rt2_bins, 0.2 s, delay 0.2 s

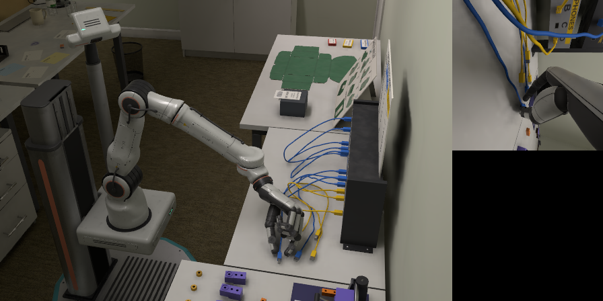R 668 -207 21, -1 -76 -64, 100 -2 1, 5, tips 22 49 177, 26 87 179, 4 62 106, -14 57 94, -30 56 84. Base. Camera 818 -1356 1144, -22 81 -55, 97 24 -3

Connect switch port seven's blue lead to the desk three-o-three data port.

0 128 128 128 128 128 128 255 128 131 127 129 126 128 127 128 128 128 128 128 128 128 128 128 128 128
